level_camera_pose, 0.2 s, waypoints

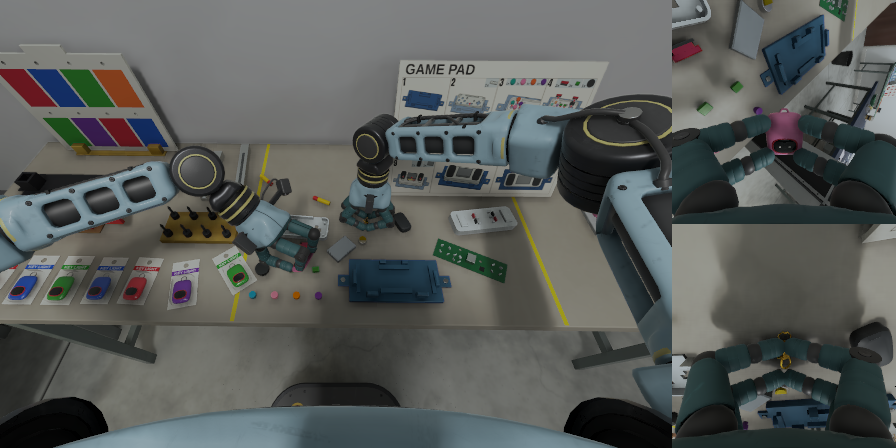R 67 548 361, -2 99 -17, 99 0 -13, 0, tips 18 -6 108, 19 7 108, -19 6 109, -19 -6 109. L -48 446 216, 64 71 -30, 64 -71 -30, 22, tips 18 19 107, 19 -19 107, -19 -17 106, -19 17 106. Base. Head 0 56. Camera 1323, 0 83 56, 100 0 0
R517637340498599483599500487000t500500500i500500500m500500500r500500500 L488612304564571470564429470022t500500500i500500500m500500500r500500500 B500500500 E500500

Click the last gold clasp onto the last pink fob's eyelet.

R517637340498598483599500487006t500494501i500505501m500508500r500492500 L488612304564571470564429470007t500489492i500517487m500515488r500486489
